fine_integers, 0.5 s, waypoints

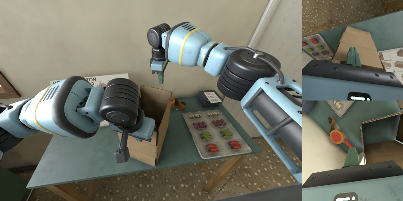R 633 -140 298, 10 -10 -99, -88 46 -13, 0. L 356 -9 256, 22 -13 -97, 47 88 -2, 0. Base. Head -9 40. Camera 116 -13 618, 76 -11 -64, -15 -99 0
63332,-14004,29799,-16042,26563,-2145,0,35595,-928,25597,6981,28069,-1131,0,0,0,0,-1487,7005

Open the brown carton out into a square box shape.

60926,-12519,25740,-15954,26604,-2152,0,37230,-1259,25484,7144,27949,-1151,0,11,-6,-1,-1483,7007
